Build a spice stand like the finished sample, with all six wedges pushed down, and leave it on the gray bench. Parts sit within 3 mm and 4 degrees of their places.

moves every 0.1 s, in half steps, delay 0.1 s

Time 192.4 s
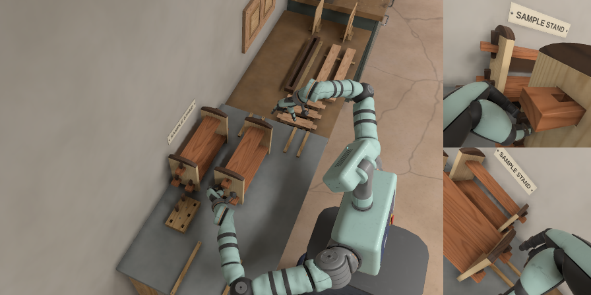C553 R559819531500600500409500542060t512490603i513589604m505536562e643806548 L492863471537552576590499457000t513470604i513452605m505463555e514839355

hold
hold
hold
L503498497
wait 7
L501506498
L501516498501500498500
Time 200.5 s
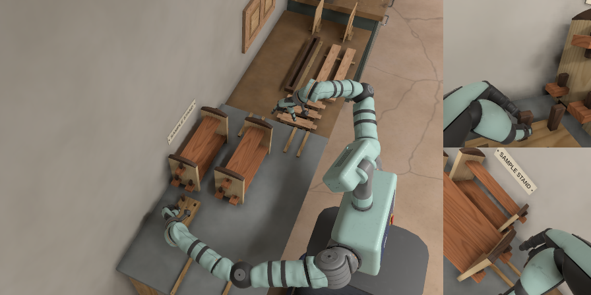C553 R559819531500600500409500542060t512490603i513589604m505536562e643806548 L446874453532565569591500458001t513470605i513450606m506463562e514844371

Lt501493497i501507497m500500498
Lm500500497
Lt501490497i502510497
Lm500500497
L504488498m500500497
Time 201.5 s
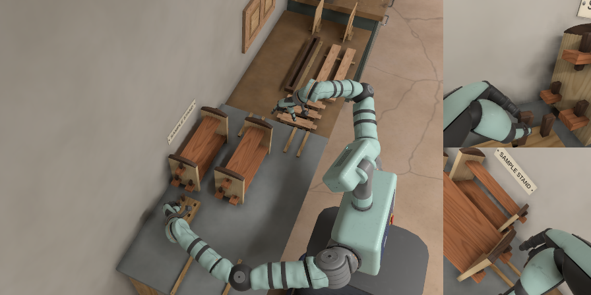C553 R559819531500600500409500542060t512490603i513589604m505536562e643806548 L449866453534566568590498457000t513469605i514451606m506463556e513841367

L591462499481504498500e498452442
L601466502483502499500
L606474503487498500500
L606478506492494501500
L607482504500492503500
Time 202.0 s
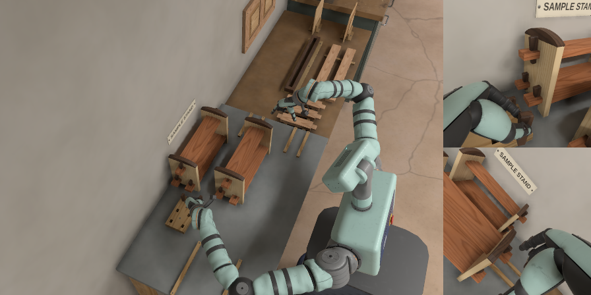C553 R559819531500600500409500542060t512490603i513589604m505536562e643806549 L477857453533575558591492459000t513469605i514451606m506463554e514827349

L606486503509492505500
L597488501517498501500
L584490501525504497500
L562496503525508495500
L544502510521510494500
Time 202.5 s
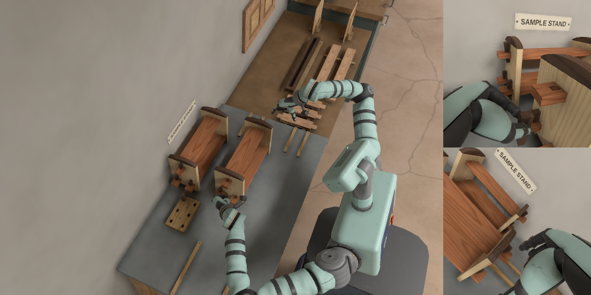C553 R559819531500600500409500542060t512490603i513589604m505536562e643806549 L499855454531566568592499460000t512469605i514451606m506463554e516827341

L527508514514508496500
L516514515507504498500
L508514512
L505508504
hold
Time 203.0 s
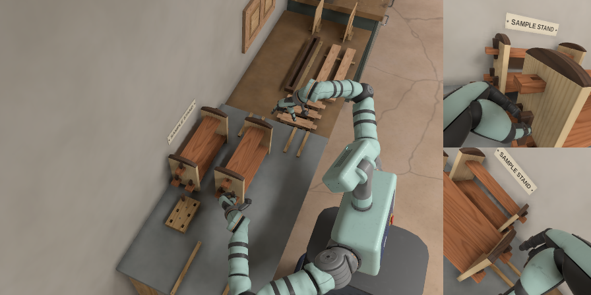C553 R559819531500600500409500542060t512490603i513589604m505536562e643806549 L505858458535559572590500456000t512469605i514451606m506463554e517834342

hold
L501498498
hold
Lt503490497i501509497m500499500
hold
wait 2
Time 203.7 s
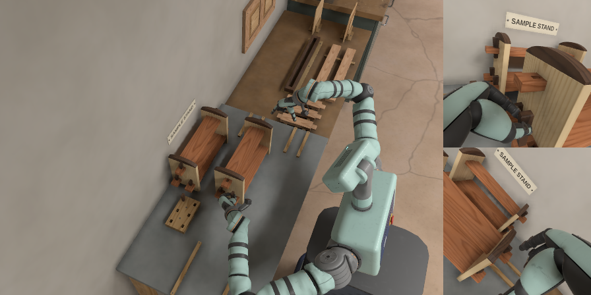C553 R559819531500600500409500542060t512490603i513589604m505536562e643806548 L505858458535559572590500456000t514469605i514451606m506462554e517835342

hold
L506498505500498500500
L510500513501496498500
L513502518501496498500t500490497
L515502520501496498500
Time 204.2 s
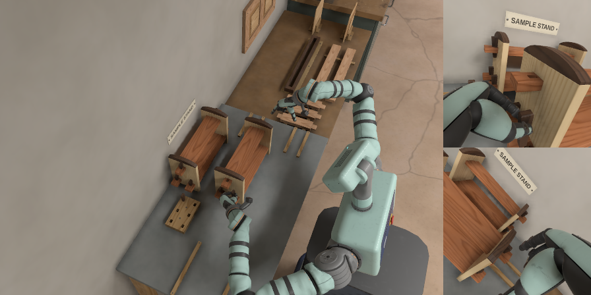C553 R559819531500600500409500542060t512490603i513589604m505536562e643806549 L506859460535559573591500458000t514469605i514451606m506462554e516836343

L511504514
L506504505500498500500
L503502500
L503504500
L501506498
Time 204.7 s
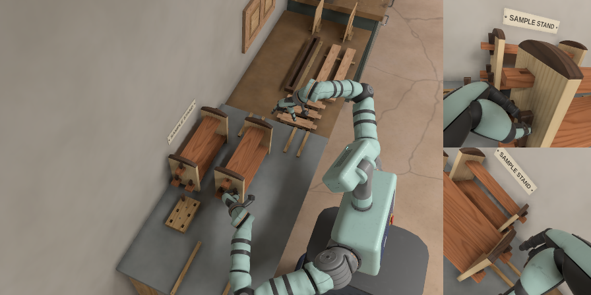C553 R559819531500600500409500542060t512490603i513589604m505536562e643806548 L507860463533559574591499459000t513469605i514451606m506462554e516840347

L501508498
L503508500
L504504498
L503500497
hold
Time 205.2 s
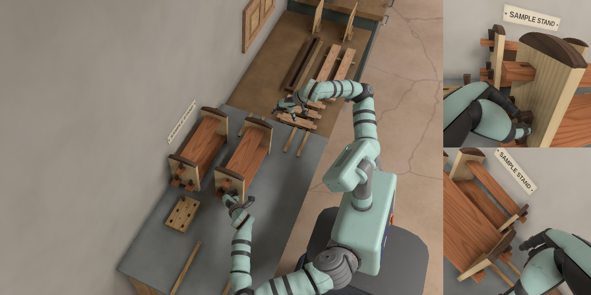C553 R559819531500600500409500542060t512490603i513589604m505536562e643806548 L508863463533559574591499459000t513469605i514451606m506462554e516842347

hold
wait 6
L501506498
L503516500500498500500
L503524500
L501526498497498500500
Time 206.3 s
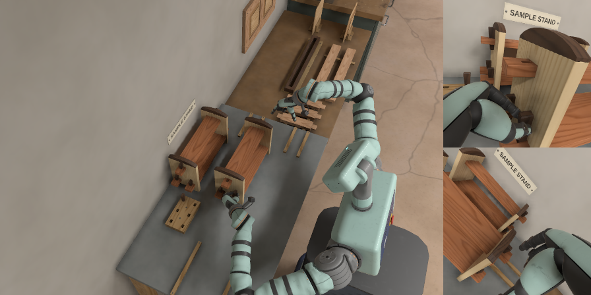C553 R559819531500600500409500542060t512490603i513589604m505536562e643806549 L508865463533559574592499460000t513469605i514451606m506462554e517843347

L500520500
L501514498
L501508498
Lt502493498i501507498
Lt500498499i500502499
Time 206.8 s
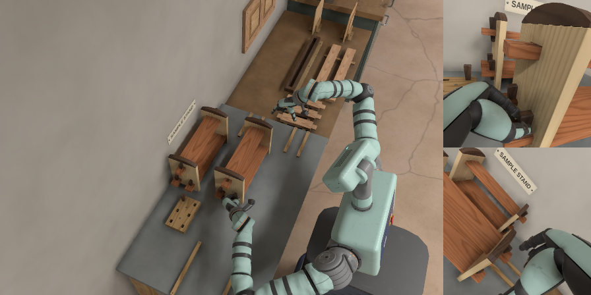C553 R559819531500600500409500542060t512490603i513589604m505536562e643806548 L507870463532559574592499461000t513469605i514451606m506462554e518847347

Lt499501500i500499500
Lt499501500i500499500
Lt499502500i500498500
Lt499502500i499497500
Lt499506500i499494500m500500501
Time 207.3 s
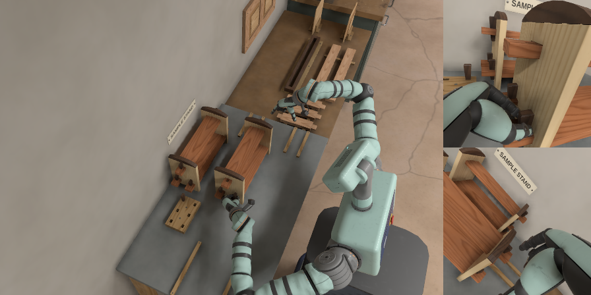C553 R559819531500600500409500542060t512490603i513589604m505536562e643806549 L507870463532560574592499461003t513471605i514449606m506462554e518847347

Lt499511499i499492499m500502503
Lt499511499m500501503
Lt500507499m500502504
Lt500501500i500499500m499500505
Lt500498500
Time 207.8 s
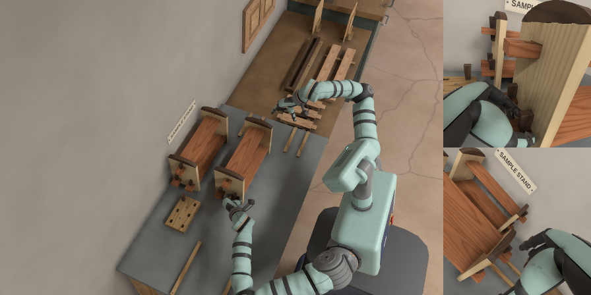C553 R559819531500600500409500542060t512490603i513589604m505536562e643806549 L507871463532560574592499461016t512482604i513441605m506464558e518847347

hold
hold
L501496498t500499500m500499501
L501494498
L503494497
L501488493
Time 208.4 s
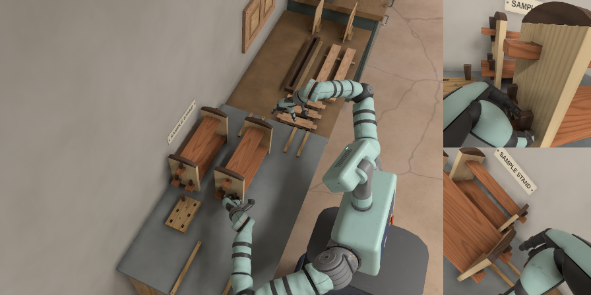C553 R559819531500600500409500542060t512490603i513589604m505536562e643806548 L507870463532560574592499461014t512479604i513441605m505463562e517847347

L496482489
L488474480497498500500
L477468474494496501500
L455468476484494500500e490440497
L431472483477492500500e484428513
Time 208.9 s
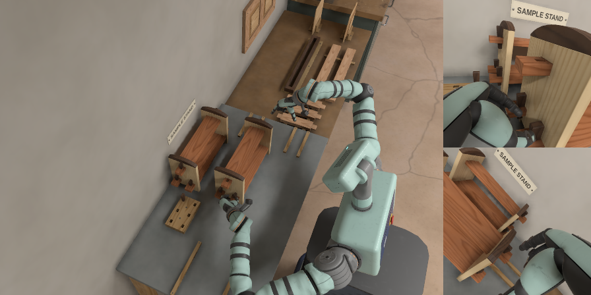C553 R559819531500600500409500542060t512490603i513589604m505536562e643806548 L501864458530564571593497463014t512479604i513441605m505463562e516838344

L414474492474492500500e483438530
L404476497477496500500
L402480500483502499500
L399486501490504500500
L399494501500506503500
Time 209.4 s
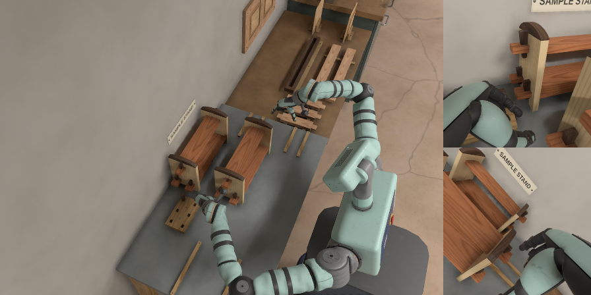C553 R559819531500600500409500542060t512490603i513589604m505536562e643806548 L478860457530575559593490466014t512479604i513441605m505463562e513827352

L400504499506508505500
L406520501511508509500
L417532507514508509500
L441534509512504507500
L465530508508502506500
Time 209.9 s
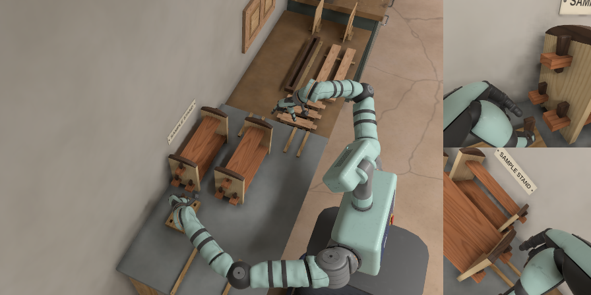C553 R559819531500600500409500542060t512490603i513589604m505536562e643806548 L453864459532572562591496458014t512479604i513441605m505463562e512834367

L486516504
hold
L503498497502498501500
hold
hold
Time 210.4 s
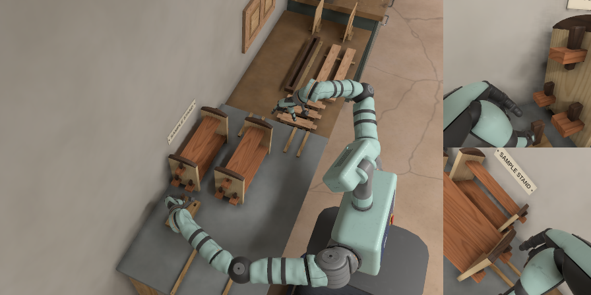C553 R559819531500600500409500542060t512490603i513589604m505536562e643806548 L449867460530571564591500457014t513479604i513441605m505463562e513838373

hold
hold
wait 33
L506504502
L510510510
L513518516
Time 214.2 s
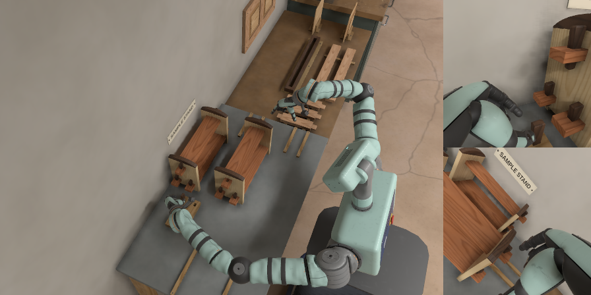C553 R559819531500600500409500542060t512490603i513589604m505536562e643806548 L449868461530571564591500458014t512479604i513441605m505463562e513839373

L515522520t500498500i500502500
L513518516t500496500i500504500
L508510509t500496500i500504500
L506504505t500496500i500504500
Lt500496500i500505500
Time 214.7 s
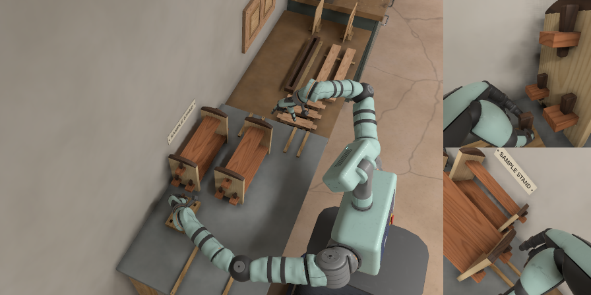C553 R559819531500600500409500542060t512490603i513589604m505536562e643806548 L452873465530571564591500458010t513476604i513444605m505463562e513841376

hold
Lt500496500i500505500
Lt500496500i500505500
Lt500496500i501505500
Lt500498500
